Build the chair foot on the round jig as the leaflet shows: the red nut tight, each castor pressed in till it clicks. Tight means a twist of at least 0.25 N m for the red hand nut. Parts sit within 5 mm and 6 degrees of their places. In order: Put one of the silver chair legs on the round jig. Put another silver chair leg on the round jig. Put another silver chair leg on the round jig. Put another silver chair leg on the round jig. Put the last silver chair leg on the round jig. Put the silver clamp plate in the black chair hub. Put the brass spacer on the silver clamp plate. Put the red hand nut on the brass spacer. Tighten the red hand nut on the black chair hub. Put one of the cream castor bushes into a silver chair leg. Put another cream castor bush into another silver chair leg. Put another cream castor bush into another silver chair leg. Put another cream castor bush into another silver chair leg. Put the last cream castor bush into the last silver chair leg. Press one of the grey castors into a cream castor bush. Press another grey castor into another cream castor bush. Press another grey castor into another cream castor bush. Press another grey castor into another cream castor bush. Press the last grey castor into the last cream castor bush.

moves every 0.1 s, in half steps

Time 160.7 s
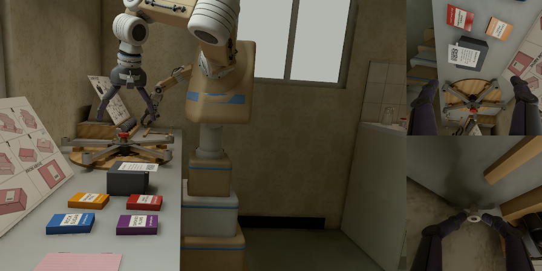C511 R401579731462587532435500424023t500480646i500519647e467491679 L446528443489595529406500466126t500575646i500426647e503467404

Rt500503499i500494498
Rt500505498i500490496
Rt500508497i500487495
Ri500489496
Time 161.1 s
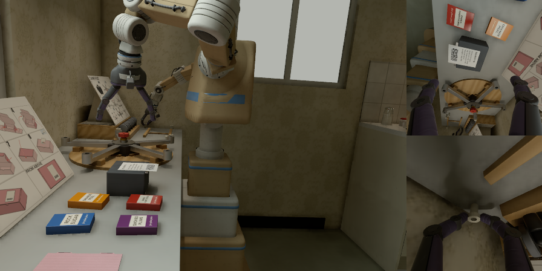C511 R401579731462587532435500424019t500481646i500517646e467491679 L446528443489595529406500466126t500575646i500426647e503467404

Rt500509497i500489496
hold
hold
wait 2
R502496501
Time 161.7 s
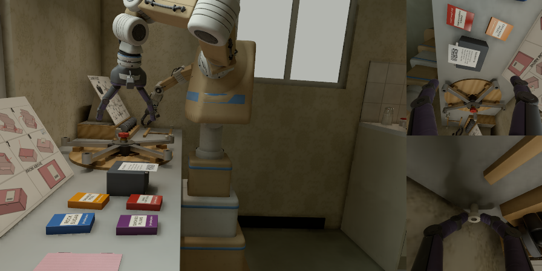C511 R401579731462587532435500424019t500482646i500517646e467491679 L446528443489595529406500466126t500575646i500426647e503467404

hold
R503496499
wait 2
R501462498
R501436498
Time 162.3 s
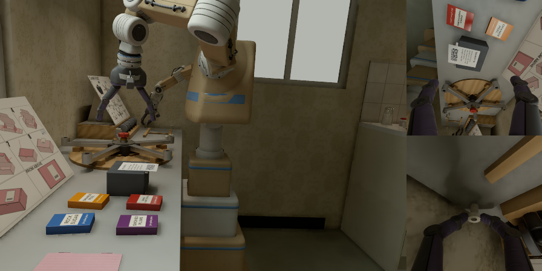C511 R401577732462587532435500424019t500482646i500517646e468490679 L446528443489595529406500466126t500575646i500426647e503467404

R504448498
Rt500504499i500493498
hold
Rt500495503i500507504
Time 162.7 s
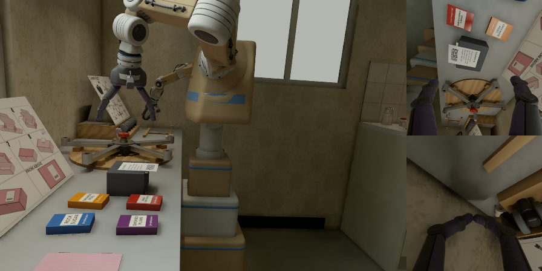C511 R401571732462587532435500424000t500490643i500505642e470486681 L446528443489595529406500466126t500575646i500426647e503467404

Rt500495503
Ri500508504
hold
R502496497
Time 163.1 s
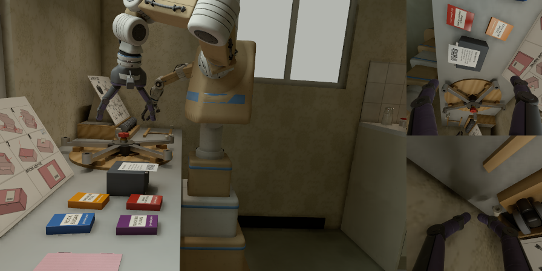C511 R401571732462587532435500424012t500486646i500514647e470486681 L446528443489595529406500466126t500575646i500426647e503467404

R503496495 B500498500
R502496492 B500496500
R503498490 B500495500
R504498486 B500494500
